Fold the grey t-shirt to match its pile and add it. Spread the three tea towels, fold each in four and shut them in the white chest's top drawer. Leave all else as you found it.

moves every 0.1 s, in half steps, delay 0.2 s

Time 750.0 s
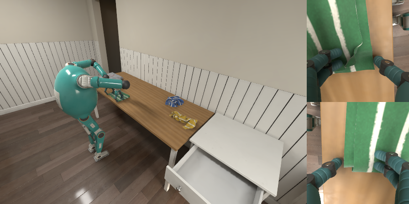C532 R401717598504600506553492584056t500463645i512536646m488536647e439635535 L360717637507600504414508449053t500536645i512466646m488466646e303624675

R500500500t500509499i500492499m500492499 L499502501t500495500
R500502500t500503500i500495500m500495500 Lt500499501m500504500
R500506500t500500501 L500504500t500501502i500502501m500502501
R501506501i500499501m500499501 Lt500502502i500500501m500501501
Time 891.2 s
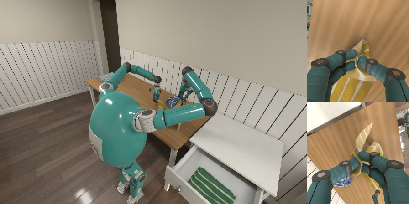C532 R568628470511598517412518457000t500494642i512508645m488507645e580596391 L516670527503600503542496591000t500508643i512491644m488491645e442591540

R500488500 L474448516503498497500
R499490499499502499500e496488501 L474448516503498497500
R499490499499502499500 L474448514503500497500
R499490499500504500500 L474450516503500497500
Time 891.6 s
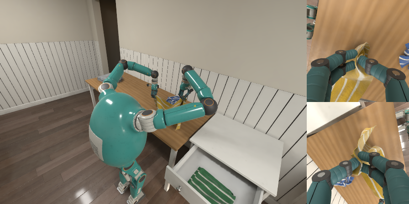C532 R568626469512598517411518459000t500494642i512508645m488507645e580595391 L511660531505600504541494591000t500508643i512491644m488491645e435587541

R499490499500504500500 L473450518503498497500
R499490499 L473450518504498496500
R497488500499502499500 L471448516
R497488500 L471450516503500497500
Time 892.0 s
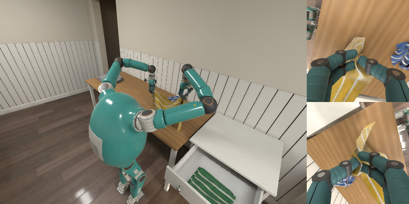C532 R568623469513598516410518461000t500494642i512508645m488507645e579593391 L504648535508599507539490591000t500508643i512491644m488491645e424582540

R500490500500504500500 L473450518503498497500
R499490499 L473452518504498499500e465480489
R499490499500502500500e496488498 L471452516504498496500
R499488499500502500500e493484496 L469452516504500496500
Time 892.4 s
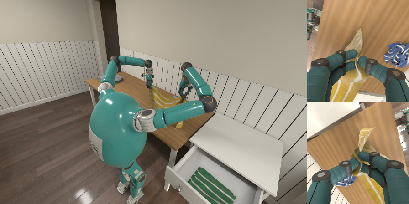C532 R568621469513598516409518463000t500494642i512508645m488507645e578592392 L498637539510599510538487591000t500508643i512492644m488491645e417579538

R499488499499504499500e493482496 L468452519503500497500
R499490499e494484497 L470452518503498497500
R499494499500502500500e497492497 L473460518503498497500
R499490499500502500500 L476460515
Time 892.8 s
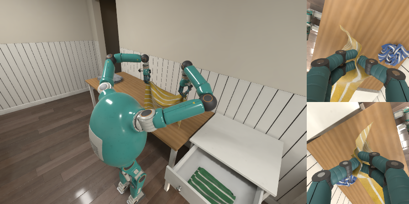C532 R567619469514598515409519464000t500494642i512508645m488507645e577589392 L493627542513598512538484591000t500508643i512492644m488491645e410577537

R500492497500502500500 L480470511501500499500
R500496500 L486482508501500499500
L493490504
L499496501
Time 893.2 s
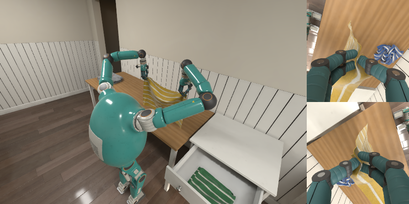C532 R567617468514598515408519466000t500494642i512508645m488507645e577587392 L487619545515598514537482591000t500508643i512492644m488491645e404576535

hold
hold
hold
hold
